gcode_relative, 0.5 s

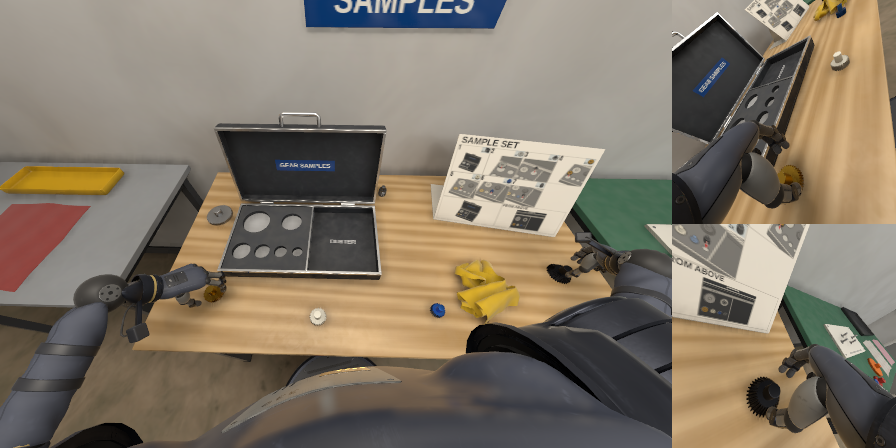R 246 -779 60, 2 -3 -100, 51 -86 4, 53, tips 15 13 124, 24 80 125, 6 81 125, -10 40 66, -21 39 60. L 392 280 68, 2 -3 -100, -47 88 -4, 52, tips 15 -13 124, 24 -80 125, 6 -81 125, -10 -40 66, -21 -39 59. Base. Head -13 54. Camera 121 -16 682, 57 -13 -81, -22 -98 0

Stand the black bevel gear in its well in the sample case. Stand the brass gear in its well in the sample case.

T1 G91 G1 X0.0 Y0.0 Z0.0 A0.0 B0.0 C0.0 S52.7
T2 G91 G1 X16.9 Y10.7 Z-4.8 A0.0 B0.1 C-12.2 S52.6
